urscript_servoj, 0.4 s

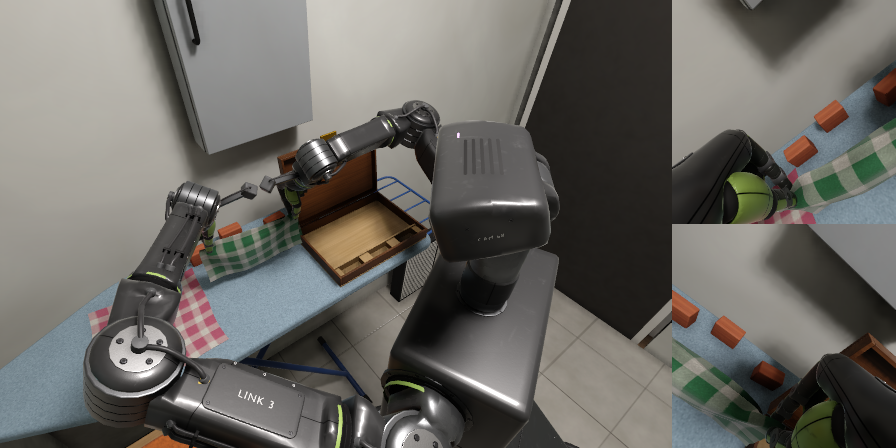R joints 110 41 -92 115 -109 98 -86, 480 -170 1037, 0 0 -100, 91 -42 0, 0, tips 15 33 124, 18 49 125, 6 45 63, -10 43 56, -22 42 51. L joints 115 22 -106 86 89 -57 43, 571 19 1038, 0 1 -100, -91 42 0, 0, tips 14 -46 125, 16 -60 126, 6 -45 63, -10 -43 56, -22 -42 51. Torso joints 362. Base. Camera 36 372 1626, 38 -64 -67, -87 -50 -1
servoj([1.9113, 0.7228, -1.6034, 2.0025, -1.9015, 1.7133, -1.4970]) # right
rq_move(255) # right
set_thumb([0.015, 0.033, 0.124]) # right
set_index([0.018, 0.049, 0.125]) # right
set_middle([0.006, 0.045, 0.063]) # right
set_ring([-0.010, 0.043, 0.056]) # right
set_little([-0.022, 0.042, 0.051]) # right
servoj([2.0080, 0.3785, -1.8505, 1.4955, 1.5452, -1.0012, 0.7533]) # left
rq_move(255) # left
set_thumb([0.014, -0.046, 0.125]) # left
set_index([0.016, -0.060, 0.126]) # left
set_middle([0.006, -0.045, 0.063]) # left
set_ring([-0.010, -0.043, 0.056]) # left
set_little([-0.022, -0.042, 0.051]) # left
set_torso([0.362])
set_base([0.000, 0.000, 0.0000])

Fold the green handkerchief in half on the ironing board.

servoj([1.8425, 0.7224, -1.6404, 2.1485, -1.9689, 1.7175, -1.3363]) # right
set_thumb([0.017, 0.052, 0.118]) # right
set_index([0.020, 0.031, 0.117]) # right
set_middle([0.006, 0.044, 0.063]) # right
set_ring([-0.011, 0.042, 0.057]) # right
set_little([-0.021, 0.041, 0.051]) # right
servoj([1.9788, 0.4591, -1.9007, 1.6908, 1.4024, -0.9574, 0.9204]) # left
set_thumb([0.017, -0.064, 0.117]) # left
set_index([0.018, -0.041, 0.119]) # left
set_little([-0.021, -0.042, 0.051]) # left
